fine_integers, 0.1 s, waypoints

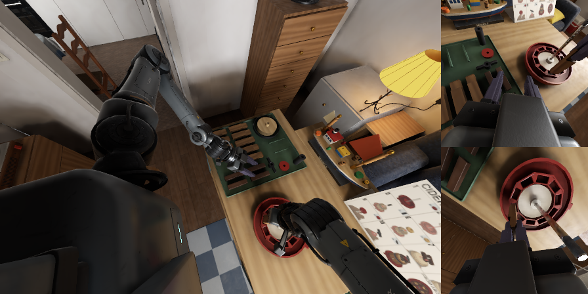R 378 -9 180, -1 0 -100, 81 -58 -1, 11. L 383 207 184, 67 -48 -57, -58 -82 1, 47. Base. Camera 180 59 824, 14 42 -90, 95 -32 0
37800,-896,17997,-27936,-14304,131,1090,38301,20720,18355,24397,-7715,12658,4690,0,0,0

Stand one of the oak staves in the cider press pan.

37993,-987,17251,-27954,-14291,110,0,39628,22279,17922,25967,-6984,11447,4690,-4,12,-1
